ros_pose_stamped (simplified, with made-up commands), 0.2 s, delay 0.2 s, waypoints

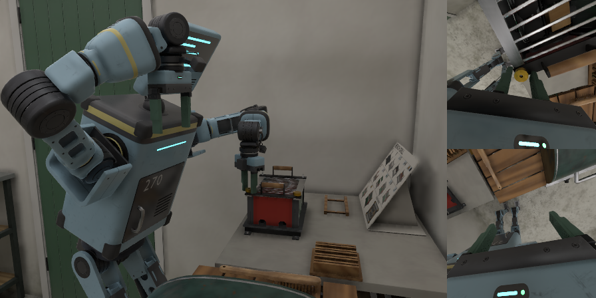R 325 -267 441, 0 0 -100, 0 -100 0, 110. L 337 205 161, 0 0 -100, 88 -48 0, 36. Base. Camera 772 -968 532, -41 90 -18, 91 41 -2
right_pose: {position: {x: 0.3253, y: -0.2666, z: 0.4414}, orientation: {x: -1.000, y: 0.000, z: -0.001, w: 0.000}}
right_gripper: {position: 0.1100}
left_pose: {position: {x: 0.3366, y: 0.2049, z: 0.1611}, orientation: {x: -0.861, y: -0.508, z: 0.001, w: 0.000}}
left_gripper: {position: 0.0362}
base: {forward: 0.0000, left: 0.0000, turn_left: 0.000}

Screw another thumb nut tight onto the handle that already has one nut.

right_pose: {position: {x: 0.3252, y: -0.2658, z: 0.4414}, orientation: {x: -1.000, y: 0.000, z: 0.000, w: 0.000}}
left_pose: {position: {x: 0.3368, y: 0.2043, z: 0.1605}, orientation: {x: -0.771, y: -0.636, z: 0.000, w: 0.000}}
left_gripper: {position: 0.0021}
